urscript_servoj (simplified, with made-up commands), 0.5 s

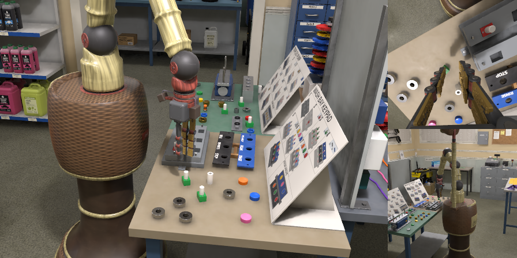R joints 35 14 32 100 1 34 -20, 446 -293 913, -1 1 -100, 27 96 1, 30. Torso joints 243. Base. Camera 736 -1305 1498, -22 87 -43, 97 26 2
servoj([0.6189, 0.2461, 0.5646, 1.7483, 0.0111, 0.5885, -0.3506])
rq_move(197)
set_torso([0.243])
set_base([0.000, 0.000, 0.0000])

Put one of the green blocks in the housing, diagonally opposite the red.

servoj([0.6452, 0.3248, 0.5529, 1.6646, 0.0051, 0.5993, -0.3931])
set_base([0.000, 0.000, -0.0001])
